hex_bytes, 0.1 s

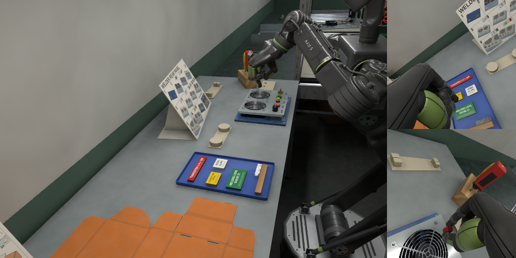R 309 554 1590, -2 100 5, -28 -5 96, 2, tips 15 33 125, 16 57 126, 6 44 66, -10 41 60, -21 40 54. L 203 360 970, 1 100 1, 97 -1 -24, 0, tips 21 -44 81, 17 -48 125, 6 -44 74, -10 -40 66, -23 -39 59. Base. Camera 690, -3 47 88, 100 7 0

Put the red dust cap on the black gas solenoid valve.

7FC7F87FA800800800FFF8008008008008008008008008008008008008008008007F98097FE800800800FFF8008008008008008008008008008008008008008008006F289C7A6
